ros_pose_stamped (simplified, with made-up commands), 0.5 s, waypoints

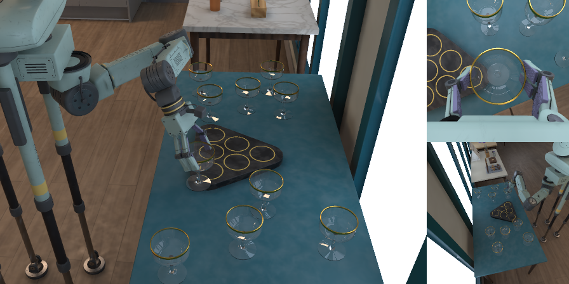R 591 -216 158, 41 -23 -88, -47 -88 1, 90. Base. Camera 575 -1188 933, 4 80 -60, 100 -5 1
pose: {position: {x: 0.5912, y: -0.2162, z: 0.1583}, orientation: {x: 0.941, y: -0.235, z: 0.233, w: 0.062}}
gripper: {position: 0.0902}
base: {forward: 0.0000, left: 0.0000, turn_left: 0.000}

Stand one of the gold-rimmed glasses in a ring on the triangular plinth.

pose: {position: {x: 0.6312, y: -0.0720, z: 0.1654}, orientation: {x: 0.954, y: -0.177, z: 0.236, w: 0.044}}
gripper: {position: 0.0859}
base: {forward: -0.0001, left: -0.0001, turn_left: 0.000}
